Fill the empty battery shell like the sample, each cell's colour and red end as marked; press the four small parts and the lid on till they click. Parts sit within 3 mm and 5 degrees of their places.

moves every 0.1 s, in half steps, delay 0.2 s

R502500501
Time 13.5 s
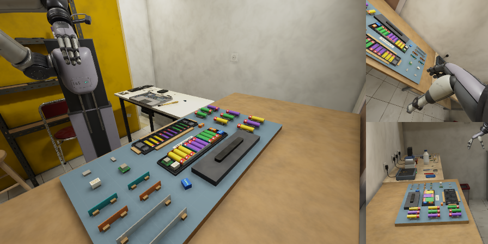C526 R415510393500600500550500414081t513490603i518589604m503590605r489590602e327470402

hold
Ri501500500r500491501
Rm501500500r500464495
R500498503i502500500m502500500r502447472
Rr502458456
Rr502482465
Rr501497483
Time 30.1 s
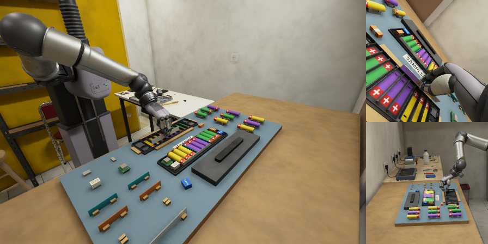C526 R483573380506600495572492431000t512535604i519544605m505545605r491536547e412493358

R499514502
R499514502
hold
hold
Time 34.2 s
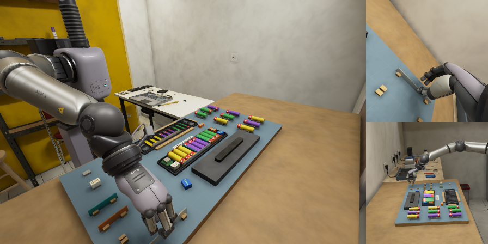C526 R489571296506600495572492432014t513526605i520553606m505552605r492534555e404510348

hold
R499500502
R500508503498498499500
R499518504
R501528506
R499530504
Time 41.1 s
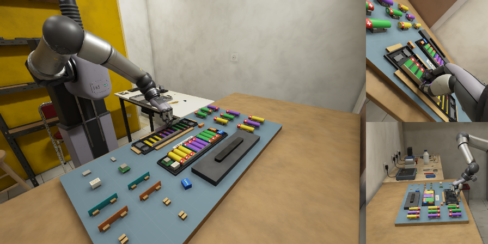C526 R482576405508600495572491431000t513534604i520544605m505545604r492536547e425493371

R499476502
R499480502
hold
hold
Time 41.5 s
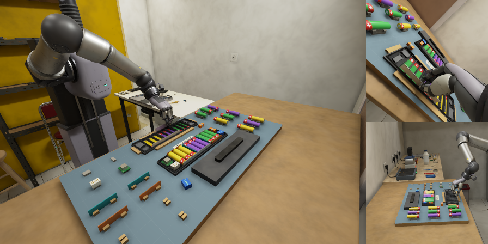C526 R482574405507600495572491431000t513534604i520544605m505545604r492536547e424492371

hold
hold
R499498502501496498500
R499500502502494497500
R499506502502494497500
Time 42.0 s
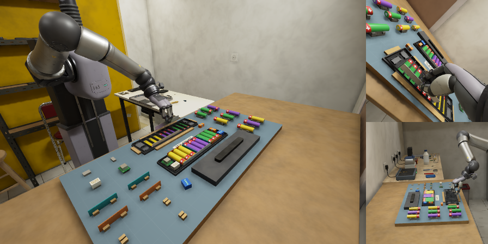C526 R482572405508600495572491431000t513534604i520544605m505545604r492536547e424491371

R499514502
R499518502
R499516502
hold
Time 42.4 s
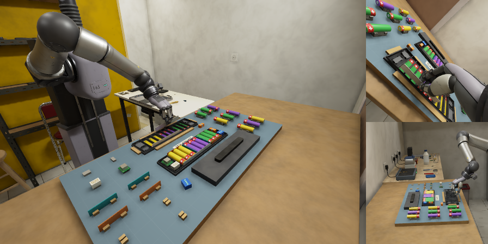C526 R482574405509600497573491433000t513534604i520544605m505545604r492536547e423491370

R499504502
R499504502
hold
hold
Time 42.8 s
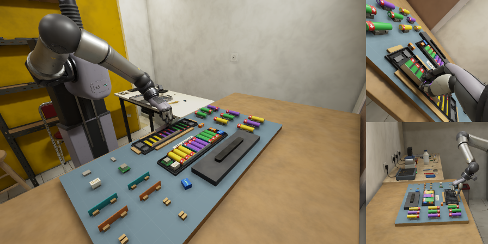C526 R482575405509600497574491433000t513534604i520544605m505545604r492536547e424492370

R499494502
R499484502
R499480502
R499480502
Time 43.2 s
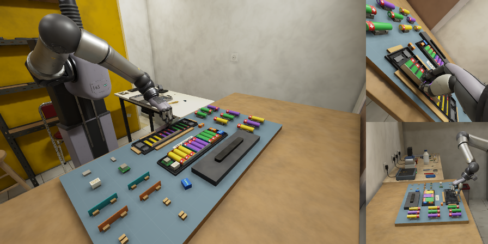C526 R482575405509600497574491433000t513534604i520544605m505545604r492536547e424492370

R499486502
hold
hold
hold
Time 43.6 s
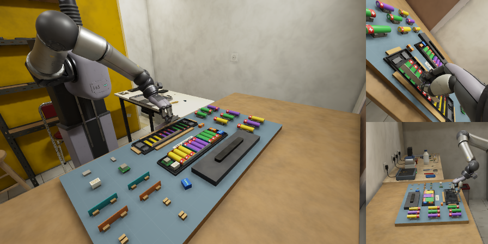C526 R482572405509600497574491433000t513534604i520544605m505545605r492536547e423490370

R502500501502502501500
R504500501502504501500
R504506501e506512499
R502510501t503512496i499494498r500501500
R499514502
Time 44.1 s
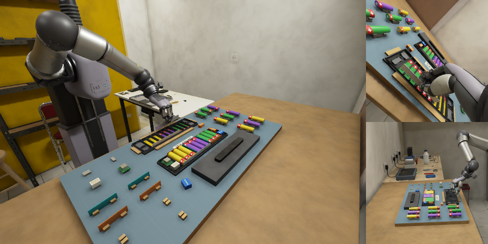C526 R482572405509600497573492432000t513534604i520544605m505545605r492536547e423490370

R499516502
R499514502
R500512503
hold
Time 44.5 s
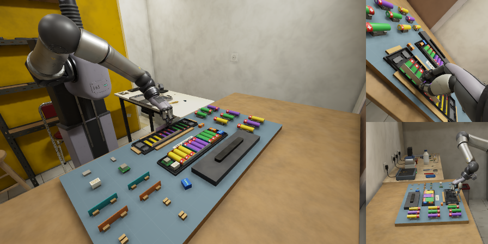C526 R482575405508600498572492431000t513535604i520545606m505545605r492536547e424492370

hold
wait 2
R500502500
R500504500t501509497i499495498m499497499
Rt500503499i499498499m500499499
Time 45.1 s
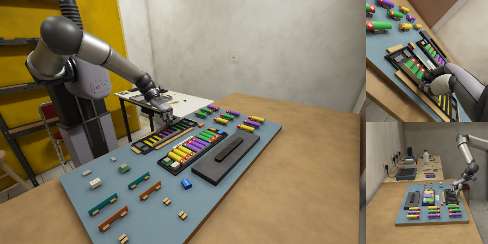C526 R483576405509600498572492432000t513535604i520545606m505545605r492536547e425493370

R499502502t500499500i500501500m500501500
Rt500498500i500502500m500502500
Rt500497500i500503500m500503500
Rt500496500i500504500m500504500
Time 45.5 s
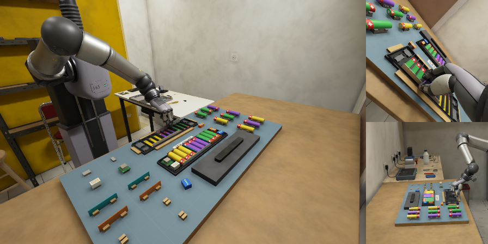C526 R483576405509600498572492432000t513534605i520545606m505546605r492536547e425494370

Rt500494500i500506500m500505500r500499504
hold
Rr500499504
Ri499501500r500499504
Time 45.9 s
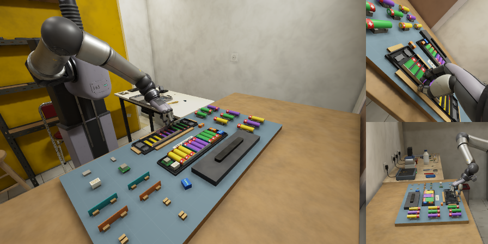C526 R483577405509600498572492432008t513529604i521550606m505550605r492536548e425494370

Rr500499504
R499486502r500499503
R500472500
R499460489
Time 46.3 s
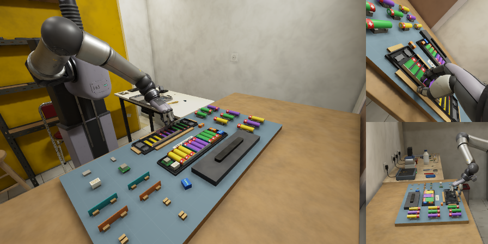C526 R483577405509600498572492432014t513526604i520553606m505552605r492534554e425494370

R499456472
R498458438
R496466404499500502500e436486443
R495476369e418496429
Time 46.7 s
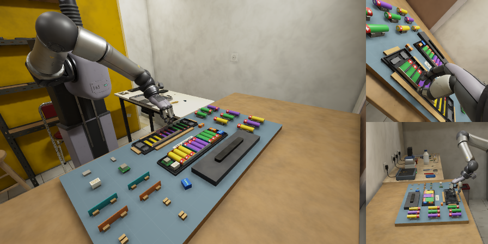C526 R483573404509600497573492432014t513526604i520553606m505552605r492534555e422491369

R493486345e409506424
R493492333497500500500e406510429
R491496329e409516437
R492498327496500502500e416520448
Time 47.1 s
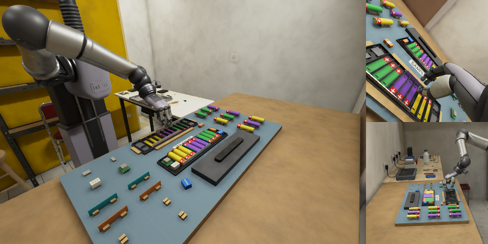C526 R482568389508600497573492432014t513526604i520553606m505552605r492534555e411489359

R492498327
R491500326
R491504329497500500500
R491510339
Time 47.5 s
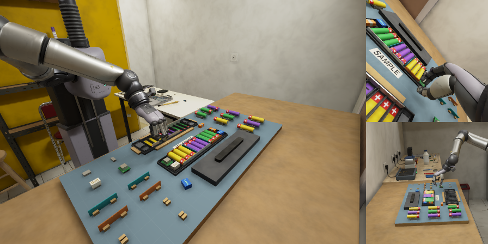C526 R481567358507600496573492432014t513526604i520553606m505552605r492534555e397492350

R494514358497500500500
R496518391
R496518424497500500500
R497512458
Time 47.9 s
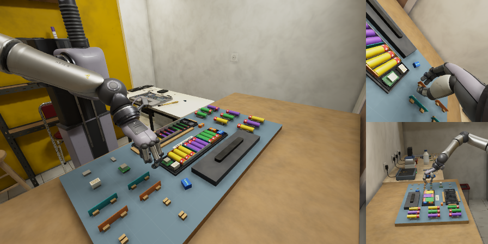C526 R479568332507600496573492432014t513526604i520553606m505552605r492534555e390495346

hold
R499502494
hold
hold
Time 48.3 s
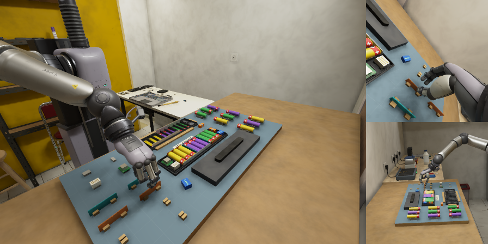C526 R479571322506600495573492432014t513526604i520553606m505552605r492534555e390498346

hold
hold
hold
R499496504
R501496506
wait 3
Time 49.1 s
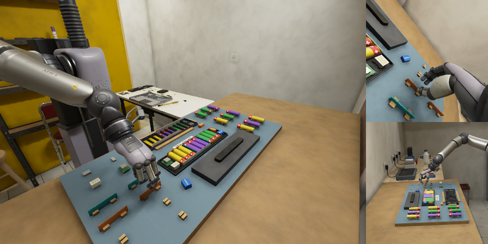C526 R479571322507600494573491432014t513526604i520553606m505552605r492534555e390498346

hold
R500510503e502510497
R500520503e504516495
R499530502
R499532502
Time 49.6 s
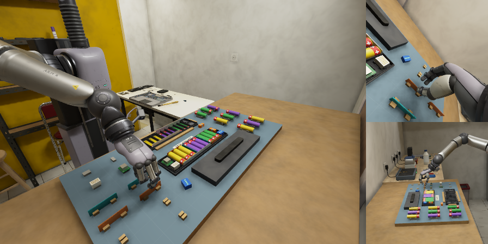C526 R479572322507600494573491432014t513526604i520553606m505552605r492534555e390498346

R499524502
R500518503
hold
R500504503499500502500
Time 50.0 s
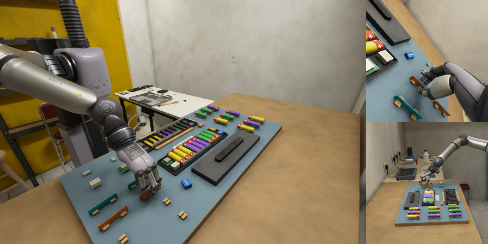C526 R479576322506600495573492432014t513526604i520553606m505552605r492534555e391500345

hold
Rt500504500i500495500m500497500
R499498502t500505500i500494500m500496500
Ri500494500m500496500
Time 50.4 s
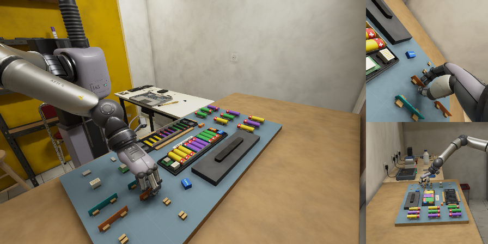C526 R479577322506600494573492432013t513526604i520553606m505552605r492534555e392501345

Rt499505500i500494500m500496500
Rt499504500i500494499m500496500
Rt500504500m500496500
Rt500500499i500498499m500495500
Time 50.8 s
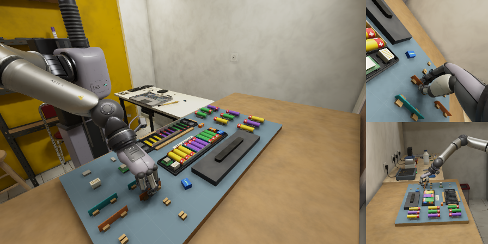C526 R479577322506600494573492432002t513532605i520545606m505547605r492534555e392501345

Rt501505498i499497499m500499499
Rt501511496i498494498m500498498r500500498
Rt501515495i498493497m499497497
Rt501513495r500500498
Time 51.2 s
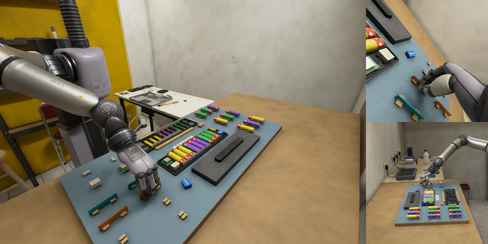C526 R479577322506600494573492432000t513533604i520544606m505544605r492534555e392501345

Ri498492497m500495498r500500498
Rr500500498
Rt501511496r500500498
hold
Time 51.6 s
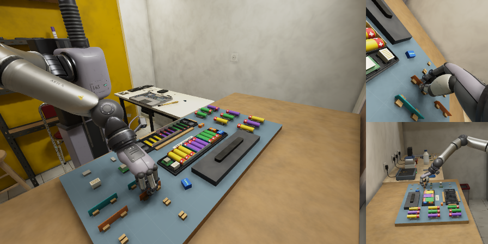C526 R479577322506600494573492432000t513534604i520544606m505545605r492534552e392501345

Rr500500498
hold
R500496503
R500488503r500501498
R499476504
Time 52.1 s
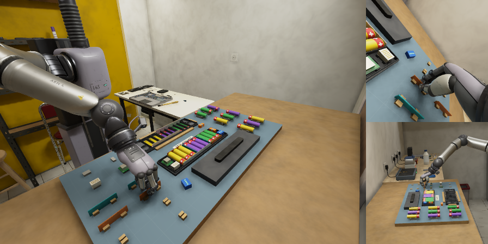C526 R479577322506600494573492432000t513534604i520544606m506544605r492534549e392501345

R496460515
R491450531
R485450562r500501499
R479458592
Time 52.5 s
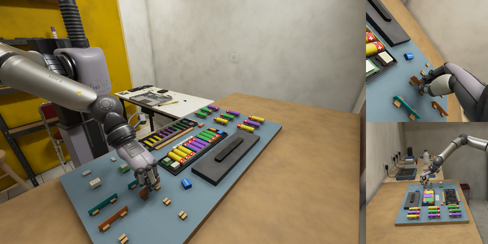C526 R479574323506600494573492432000t512534604i520543606m506545605r492535548e391500345

R473470623
R468480642e488478506
R465488655
R462494660
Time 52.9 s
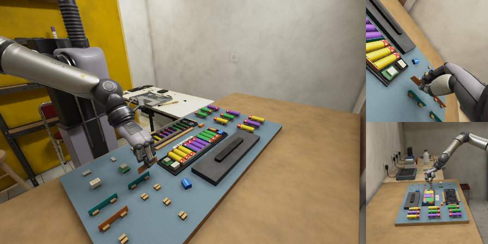C526 R475568337506600494573492432000t512534604i520543606m506545605r492536547e388495346

R462498663
R462504660
R465510650
R467516634
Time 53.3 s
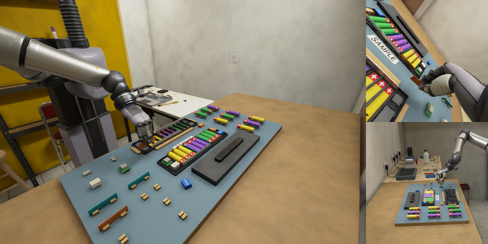C526 R470567362506600494573491432000t512534604i520543606m506545605r492536547e389491348

R475522604
R482524575501500498500
R490524543e534516509
R496522522
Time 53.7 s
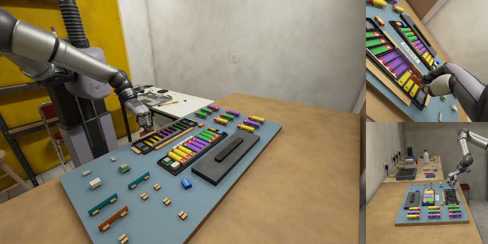C526 R466569382506600494573491432000t512534604i520543606m506545605r492536547e400488353

hold
R500508503
hold
hold
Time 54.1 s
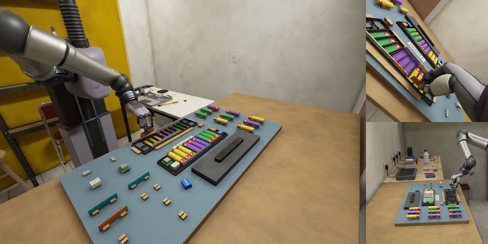C526 R465573385507600494573491432000t512534604i520543606m506545605r492536547e404491354

hold
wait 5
R500500503500508503500
R500502503500514503500
R500506503500514503500t502512496i499494498m499495497
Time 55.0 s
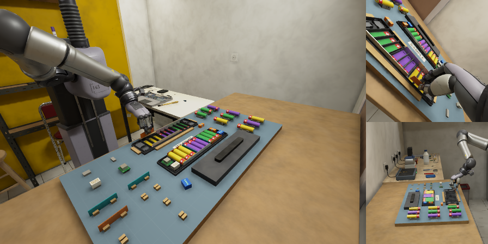C526 R465573385507600494573491432000t512534604i520543606m506545605r492536547e404491354

R502510501
R502512501
R499512502
R499508502
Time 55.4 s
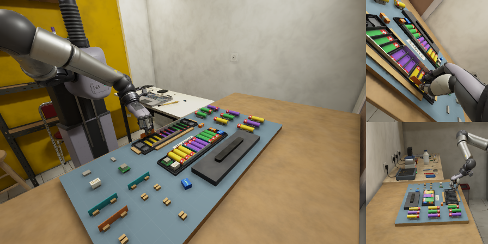C526 R465574385505600494568492427000t513534604i521543606m506545605r492536547e407491355

hold
R500502503
hold
hold
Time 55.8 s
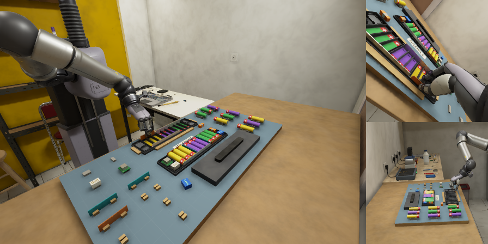C526 R465576385505600494568492427000t513534604i521543606m506545605r492536547e407492355

hold
R499500502
R499502502t502509497i498495498m499496498
Rt501503499i499498499m500499499
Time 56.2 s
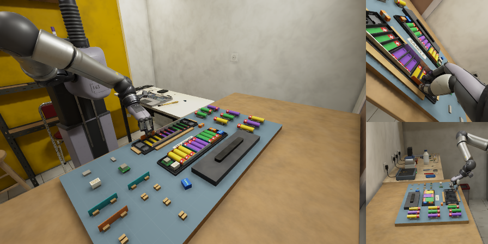C526 R465576385505600494568492427000t513534604i521543606m506545605r492536547e408492355

R500502503t500499500i500501500m500501500
Rt500498500i500502500m500502500
Rt500497500i500504500m500503500
Rt500496500i500505500m500504500
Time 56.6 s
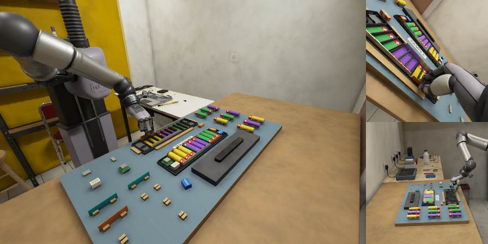C526 R465576385505600494568492427000t513532605i521544606m506546605r492536547e408492355

Rt500494500i501510500m500505500r500499504
R500500500t500496500i500510500r500498505
Ri499508500r500498506
Ri499503500r500499505
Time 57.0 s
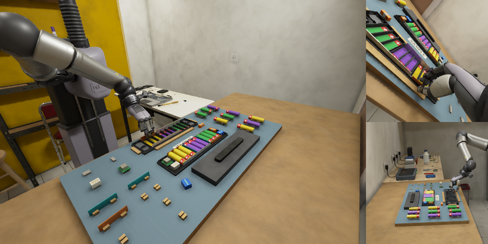C526 R465576386505600494568492427011t513527605i521551605m505551605r492535549e408493355

R500496503i500498500
R500486503
R500472500i500497500
R500460487
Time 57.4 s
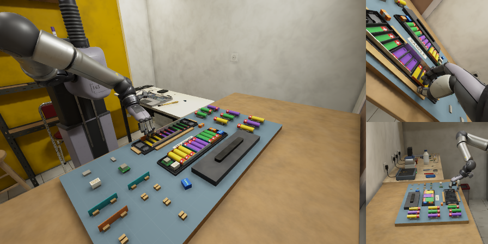C526 R465576385505600494568492427015t513526605i520555605m505552605r492534555e408493355

R499456472
R499460439500498500500
R498468408
R497478374500496500500e396512455
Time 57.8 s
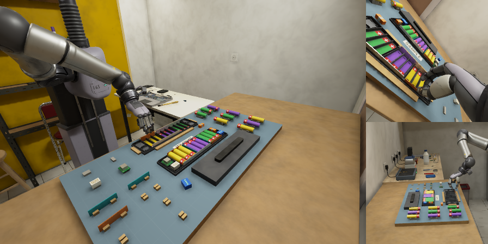C526 R465571383505600494568492427014t513526605i520552605m505552605r492534555e404490354

R497486351e390524455
R497492338500496500500e394532461
R496496332498496499500e405534469
R496498332498496499500e422532477
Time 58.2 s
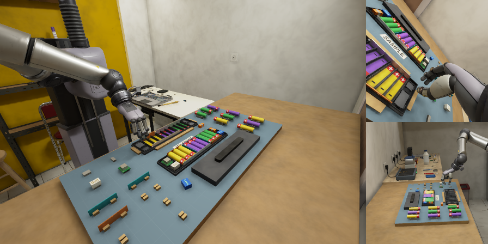C526 R464567363505600495569493428013t513526605i520552605m505552605r492534555e390490348

R494500331498496499500e439530483
R496500330498496499500e459526488
R496504332498496499500e475524490
R497508344498496499500e493522492
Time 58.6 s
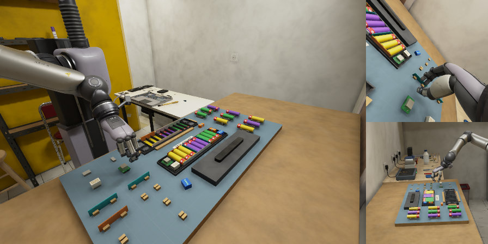C526 R464567337505600495571493430014t513526605i520552605m505552605r492534555e376495344

R497514361
R498516392
R498518425498498499500
R499512459
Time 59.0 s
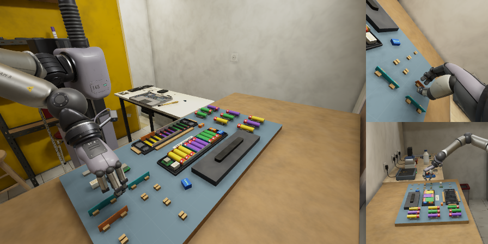C526 R463569312506600495572493431014t513526605i520552605m505552605r492534555e374499343

R499506482
hold
hold
hold
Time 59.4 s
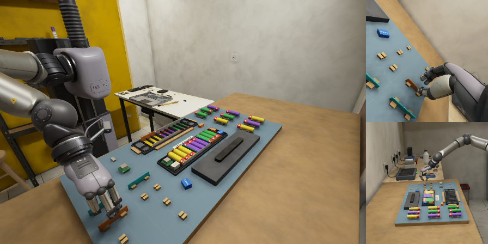C526 R463571305506600495573492432014t513526605i520552605m505552605r492534555e376500343

R500508503497500500500
R500520503
R499530504
R500530503
R500524503
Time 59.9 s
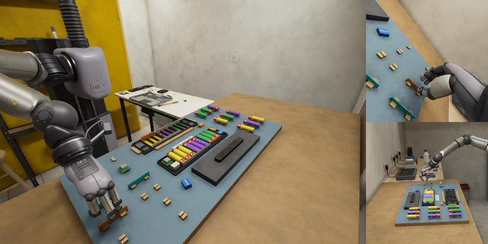C526 R463572305506600494573492432014t513526605i520552605m505552605r492534555e376501343

R500516503
hold
hold
hold
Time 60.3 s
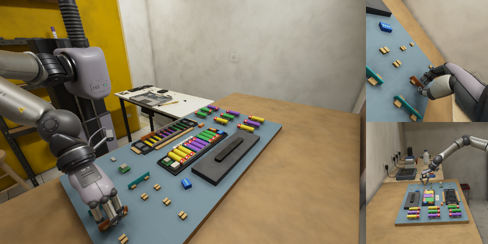C526 R463577305506600494573491432014t513526605i520552605m505552605r492534555e378502342

Rt500504500i500496500m500497501
Rt500505500i500495500m500496501
Rt500505500i500495500m500495500
Rt500505500i500494500m500494500
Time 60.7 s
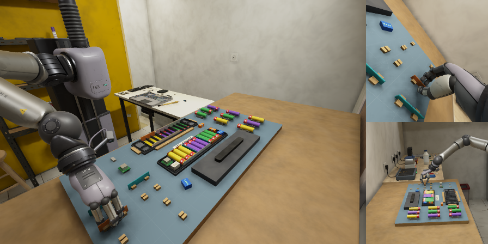C526 R463577305506600494573491432012t513527605i520552605m505551605r492534555e378502342

Rt500505500i500494500m500494500
Rt500505500m500495500
Rt500504498i499498498m500498498
R499500502t501509496i499496498m499497497r500500498
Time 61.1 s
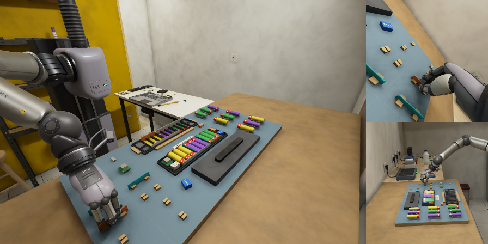C526 R463577305506600494573491432000t513533605i520545606m506545606r492534555e378502342

Rt501514494i498495497m499495496
Rt501513495r500500497
Ri498494497m500494497
Rr500500498
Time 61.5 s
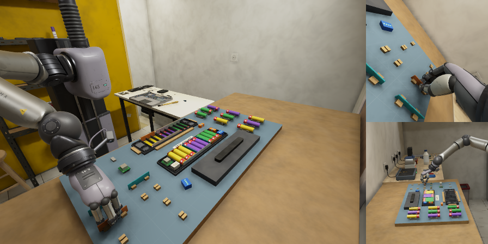C526 R463577305506600494573491432000t513534604i520544605m505544605r492534553e378502342

Ri499494498r500500498
hold
Rr500500498
R500496503
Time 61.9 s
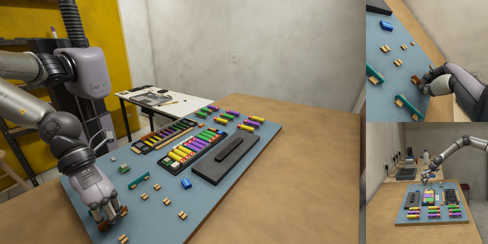C526 R463577305506600494573491432000t512534604i519544605m506544605r492534551e378502342

R500486503
R501476506r500501498
R505462516
R511454531
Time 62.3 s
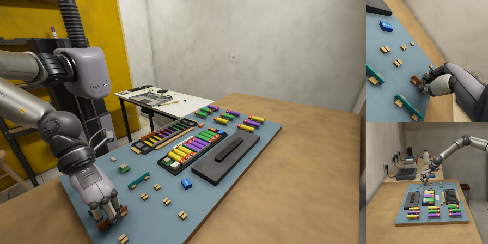C526 R463577305506600494573491432000t512534604i520544605m506544605r492534549e378502342

R524452564
R538458598t502512496r500501499
R552470632e536474513
R561480653e553474516
